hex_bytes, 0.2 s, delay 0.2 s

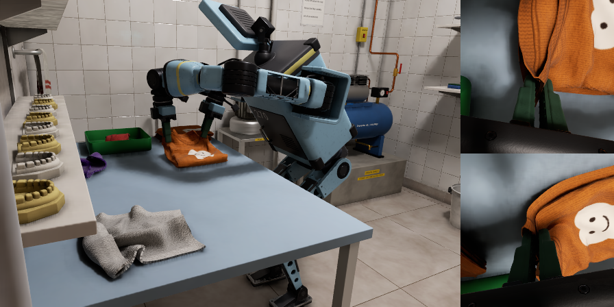R -92 300 1267, -31 94 -14, 44 1 -90, 6. L -213 302 1193, 8 100 3, 45 -1 -89, 7. Base. Camera 1129, 1 28 96, 100 -3 0

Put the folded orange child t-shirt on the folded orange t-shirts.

7ED8007CF800800800EFF8028007C8800800800F03800800800
